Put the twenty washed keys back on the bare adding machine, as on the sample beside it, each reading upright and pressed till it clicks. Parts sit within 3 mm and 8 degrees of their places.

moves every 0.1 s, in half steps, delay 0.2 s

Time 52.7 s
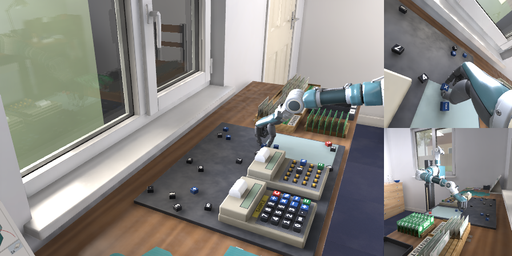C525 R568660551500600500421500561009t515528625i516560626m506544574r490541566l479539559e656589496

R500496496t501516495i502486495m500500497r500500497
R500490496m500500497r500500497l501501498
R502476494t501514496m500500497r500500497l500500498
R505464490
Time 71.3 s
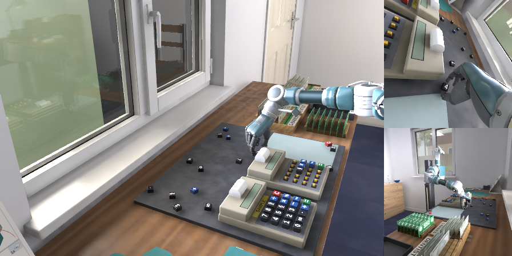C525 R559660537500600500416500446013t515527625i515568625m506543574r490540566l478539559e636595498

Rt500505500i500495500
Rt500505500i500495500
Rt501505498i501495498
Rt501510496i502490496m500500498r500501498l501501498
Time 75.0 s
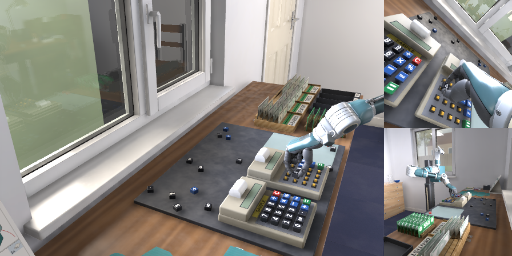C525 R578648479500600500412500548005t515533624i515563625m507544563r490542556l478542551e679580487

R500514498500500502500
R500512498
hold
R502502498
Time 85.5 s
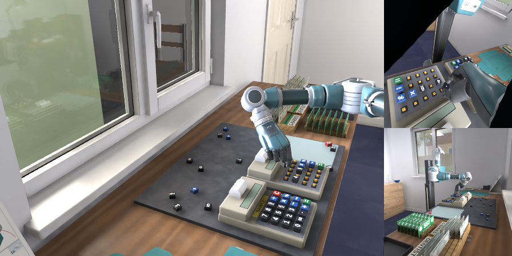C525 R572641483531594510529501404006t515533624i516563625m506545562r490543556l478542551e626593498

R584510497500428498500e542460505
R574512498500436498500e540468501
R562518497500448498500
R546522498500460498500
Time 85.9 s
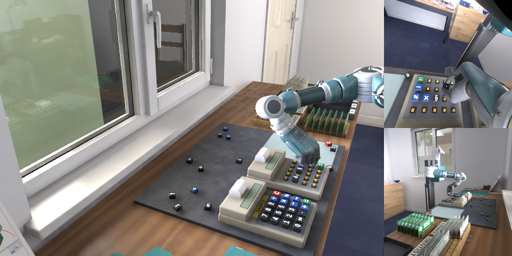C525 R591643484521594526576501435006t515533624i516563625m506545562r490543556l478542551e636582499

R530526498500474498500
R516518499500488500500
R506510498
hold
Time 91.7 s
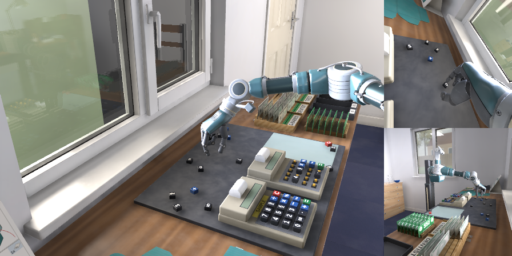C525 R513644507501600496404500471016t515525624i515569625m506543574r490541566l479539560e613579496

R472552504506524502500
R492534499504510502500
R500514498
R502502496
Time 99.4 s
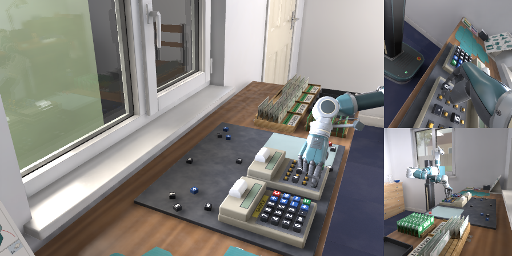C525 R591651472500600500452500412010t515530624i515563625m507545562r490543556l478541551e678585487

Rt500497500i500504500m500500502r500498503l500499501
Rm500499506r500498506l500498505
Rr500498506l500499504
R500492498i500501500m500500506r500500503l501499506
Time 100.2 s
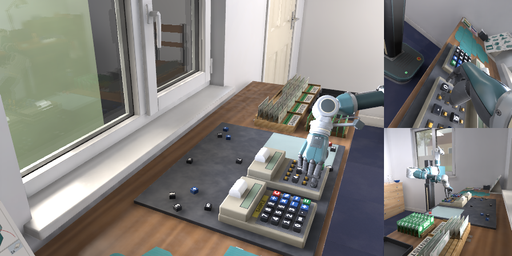C525 R591650472500600500452500412017t515525624i515569625m507544570r490540562l479539557e679584487

R430468497500546500500m500500502r500500502
R409472497500560500500m500500502
R400476498502568500500
R393482496502570500500m500500502e438484529
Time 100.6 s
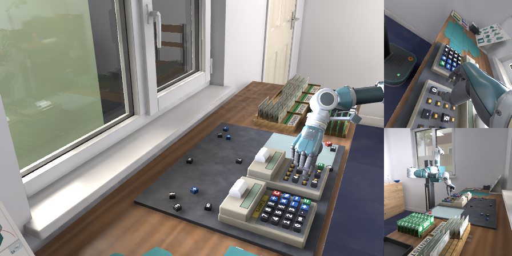C525 R583643472500600500436500423017t515524624i515569625m506544572r490540565l479539559e676584488

R391484494500572502500
R391488496500572502500
R393492496502572502500e402474524
R393494496502572502500e387464521
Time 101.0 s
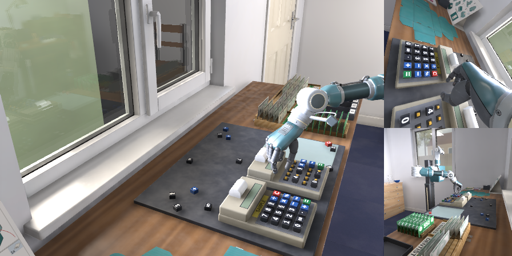C525 R559639471501600500405501469017t515524624i515569625m506544574r490540566l479539559e658581496

R393494496502572502500
R391498496502572502500
R390502499502574502500
R390506499502574502500
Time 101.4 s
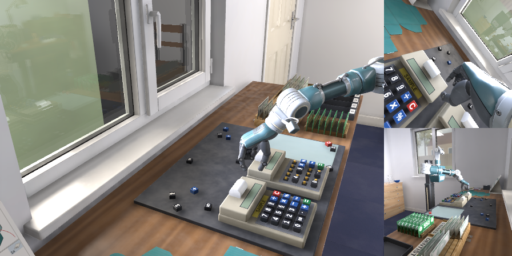C525 R540638471501600499401501512017t515524624i515569625m506544574r490540566l479539559e640575498

R391508496502574502500e351494465
R392510498502574500500
R392514498502574500500
R393522496502572500500
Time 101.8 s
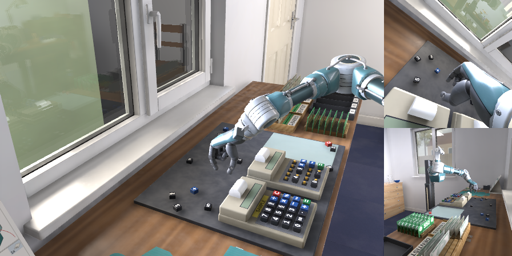C525 R514639471499600499423500564017t515524624i515569625m506544574r490540566l479539559e602574492

R395530496502570500500
R402540498502566500500
R418552498502558500500e393544394
R440554497502544500500
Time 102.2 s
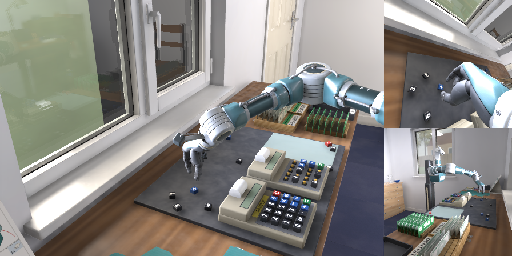C525 R492644470499600499464501593017t515524624i515569625m506544574r490540566l479539559e575580475

R468546498502526500500
R488536499
hold
R500504498502500500500
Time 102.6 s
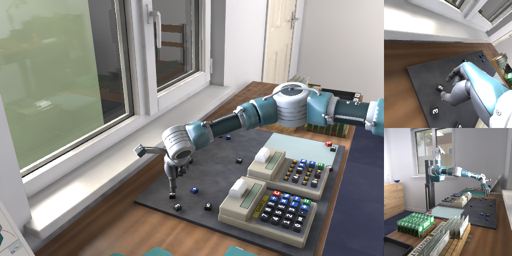C525 R481653470500600500489500599017t515524624i515569625m506544574r490540566l479539559e565586462

hold
hold
hold
R504506498500500502500
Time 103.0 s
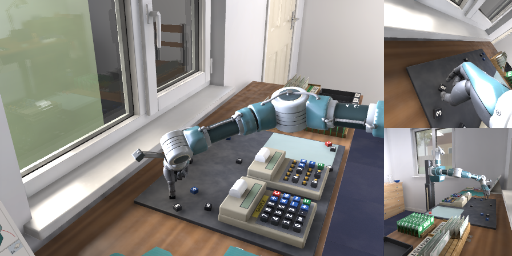C525 R480655470500600500490500600017t515524624i515569625m506544574r490540566l479539559e564588460

R504512498
R502518500
R500518498
R502514498
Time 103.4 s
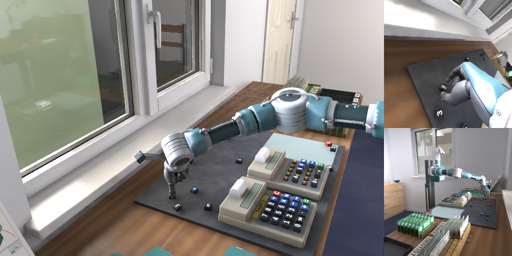C525 R481657470499600500490500600017t515524624i515569625m506544574r490540566l479539559e564589461

R502506498
R502502498
hold
hold
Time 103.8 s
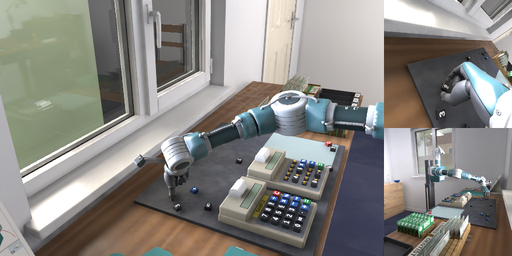C525 R481660471499600500490500600017t515524624i515569625m506544574r490540566l479539559e564590460

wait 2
Rt500504500i500496500
hold
Ri500496500
Rt500503500i500496500
Rt500503500i500496500
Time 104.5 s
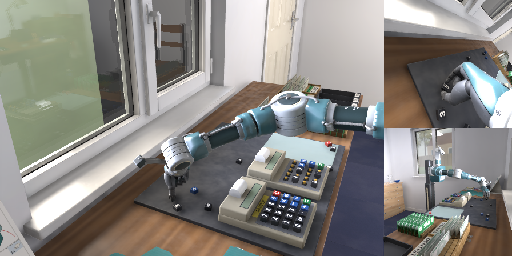C525 R481660470499600500490500600013t515527624i516567625m506544574r490540566l479539559e564591460

Rt500503500i500496500
Rt500503500i500495500
Rt500502500i500497499
Rt501507498i501492497m500499498r500500498l500500498
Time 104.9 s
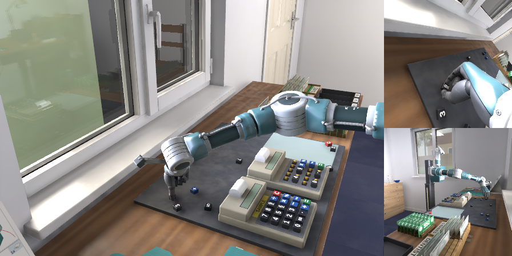C525 R481660470499600500490500600009t515530624i516563626m506544574r490540566l479539559e564591460

Rt501513496i502488495m500500497r500500497l501500497
R502496498t501514496i502488496
R502490498t501514496i502488496m500500497r500500497l501501497
R508480499500502500500m500500497r500500497
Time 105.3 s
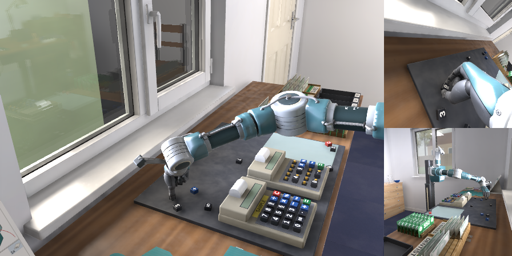C525 R481660470499600500490500600007t515531624i516560625m506544572r490540563l479539557e564591460

R522470502500506500500m500500497l500500498
R545464509500512500500m500500497r500500497l500500498
R571462517500516500500
R594464521500518500500m500500497r500501497l500501498e555466568
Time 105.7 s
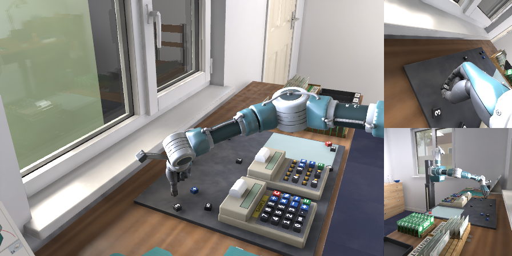C525 R485655471499600500495500600007t515531624i516561625m507544568r490540560l479540554e567587465

R608466526500520500500
R616470525500520498500m500500497l500501498
R620474527500518498500m500500497r499501499
R620474527500518498500
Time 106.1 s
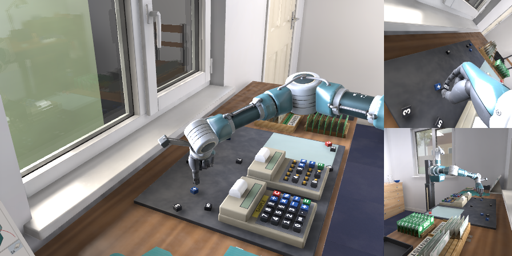C525 R503649476498600500506500600007t515531624i516561625m507544566r490541557l479541552e577582476

R620478527500518498500e586484551
R618480527500516498500m500501499r500501499l500501500e592486547
R620480527500516498500e595488541
R620484527500518498500e601492536
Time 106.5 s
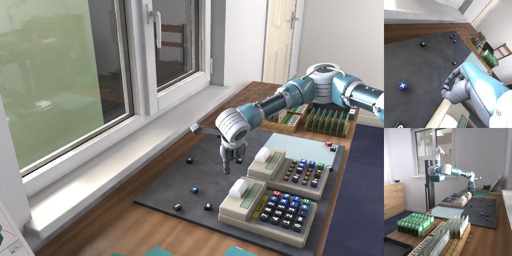C525 R527644482499600501519500598007t515531624i516561625m507544563r490542557l478541551e595579489

R622486527500518498500
R620488527500518498500
R620492527500520498500
R612500525500520498500
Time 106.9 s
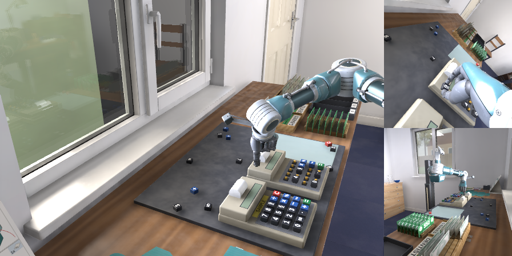C525 R552641488499600501530500595007t515531624i516561625m507545562r490542556l478542551e616577496

R600510522500520500500
R577522516500518498500
R551532510500512498500e540508497
R526532504500506498500
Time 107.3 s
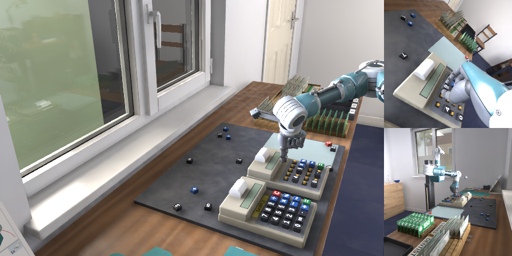C525 R574642494499600501543500590007t515531624i516561625m507545562r490542556l478542551e637579499

R510522501500504500500
R504512498
hold
hold
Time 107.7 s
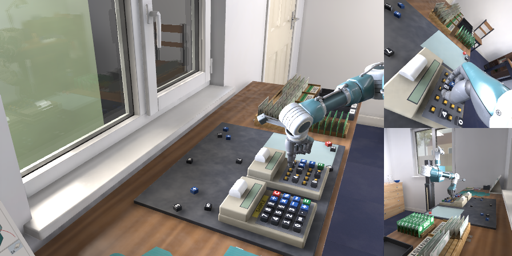C525 R579648495499600500548500588007t515531624i516561625m507545562r490542556l478542551e643581498

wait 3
R500498498
hold
hold
R500504498
R498508500502502502500
R498512500
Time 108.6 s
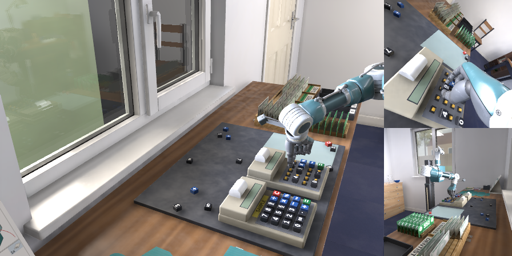C525 R579648495499600500548500588007t515531624i516561625m507545562r490542556l478542551e643581498

R500512498
R502510496
R502506498
hold
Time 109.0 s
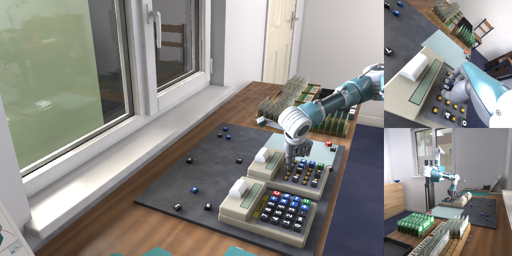C525 R579650495499600501548500588007t515531624i516561625m507545562r490542556l478542551e642582499

R500500498
hold
hold
hold
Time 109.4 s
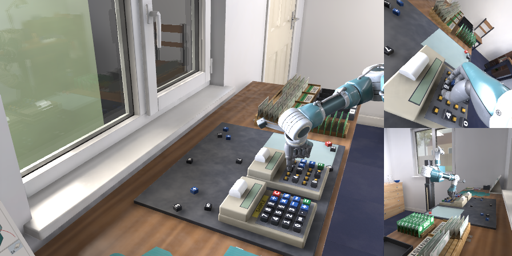C525 R579651495499600501548500588007t515531624i516561625m507545562r490542556l478542551e642582499

Rt501507498i501494498
Rt501500500i500499500
Rt500499500i500501500
Rt500498500i500501500
Rt500498500i500502500
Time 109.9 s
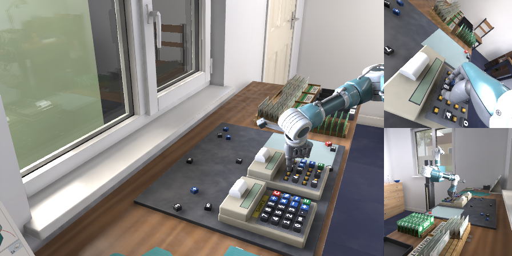C525 R579651495499600501548500588009t515529624i515562625m507545562r490542556l478542551e642582499

Rt500498500i500503500
Rt500497500i500504500
Rt500497500i500504500m500499505r500500503l501498503
Ri500503500m500498507r500499504l500499503
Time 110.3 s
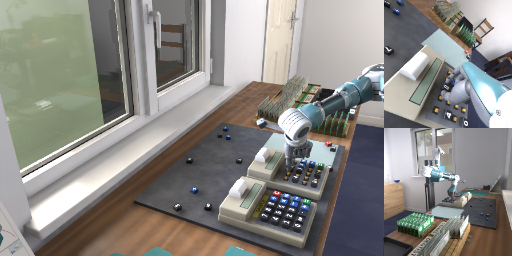C525 R579651495499600501548500588012t515527624i516565625m507545562r490542556l478542551e642582499

Rm500499508r500500505l500499504
R502494498i499501500m500500506r500500504l500499502
R502482498m500500502r500500504l501498504
R498468498500498500500m499500502r500500502
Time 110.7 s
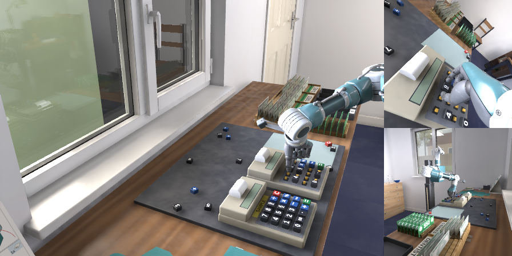C525 R579651495499600501548500588016t515525624i515568625m507544571r490542561l478540555e642582499

R490456501500494500500i500501500m499500502r500500502l501499503
R471450508500482500500
R439450519500464500500m500500502r500499501
R408460527500446500500r500499501e468476500
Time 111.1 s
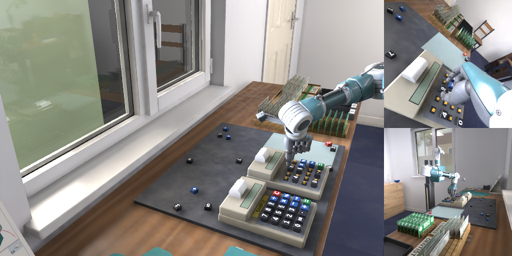C525 R577644496499600501546500589016t515525624i515569625m506543573r490542564l479539558e643581498

R388476535500434500500
R381490539500428500500r500499501
R379504542502426500500
R377512540502426502500e452500498
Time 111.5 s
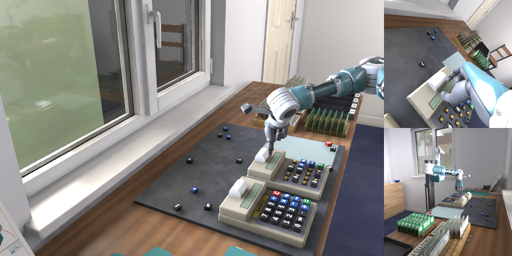C525 R558638502499600500508500600017t515525624i515570625m506543574r490541565l479539559e637576499

R377520540500426502500e452504498
R379524540500428502500e443506494
R381530539502428502500
R383534537502428502500
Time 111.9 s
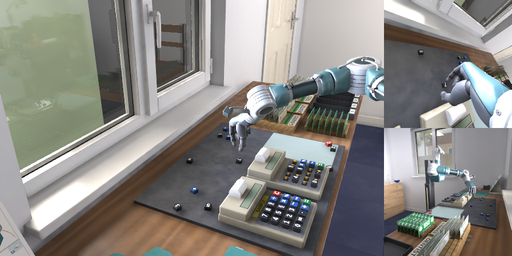C525 R533640511500600499458501591017t515525624i515570625m506543574r490540566l479539559e627576498

R385534537500430502500
R394538534500436502500
R406538531500444504500
R426538524502456504500
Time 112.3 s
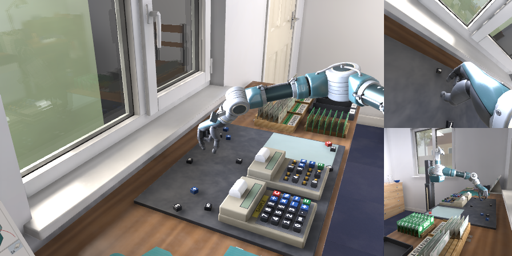C525 R509647519501600500419501559017t515525624i515570625m506543574r490540566l479539559e612580496

R449534516502470504500
R472526506500482502500
R490514501
hold
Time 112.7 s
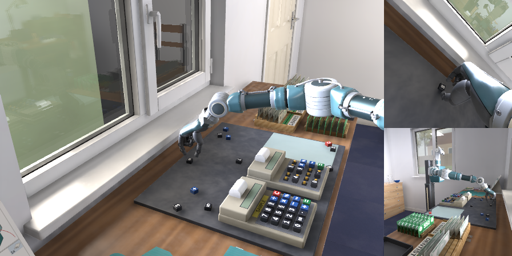C525 R494655524500600500406500533017t515525624i515570625m506543574r490540566l479539559e594591488

hold
hold
hold
hold
hold
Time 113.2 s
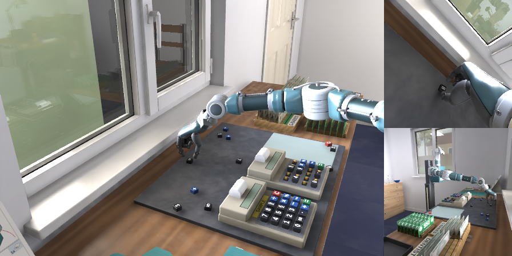C525 R494656524500600500405500533017t515525624i515570625m506543574r490540566l479539559e593592487

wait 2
R504504496
R504510496502502500500
R504516498
R502516498
R502512496
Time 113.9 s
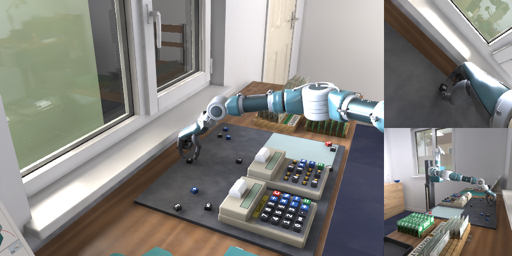C525 R494657524500600501406500533017t515525624i515570625m506543574r490540566l479539559e593592487

R502506496
hold
hold
hold
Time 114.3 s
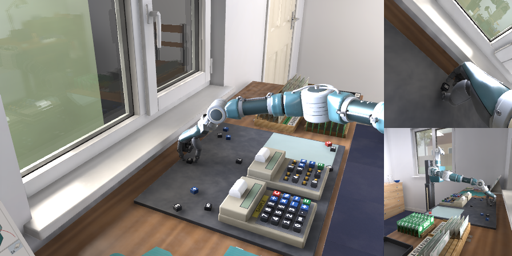C525 R494660524500600501406500534017t515525624i515570625m506543574r490540566l479539559e593594487

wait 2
Rt500504500i500496500
hold
Rt500504500i500496500
Rt500504500i500495500
hold
Rt500503500i500495500
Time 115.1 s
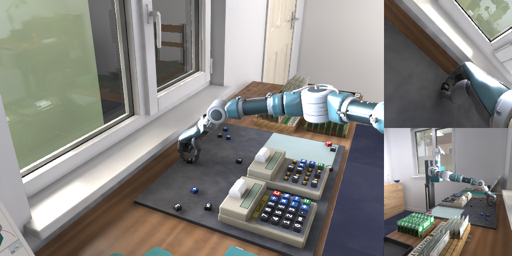C525 R494660524500600501406500533011t515529624i515566625m506543574r490540566l479539559e593594487

Rt500499500i500499500
Rt501504499i501495499m500500499r500500499
Rt501510497i502490497m500500497r500500497l500501498
Rt501514496i502487496l501500497
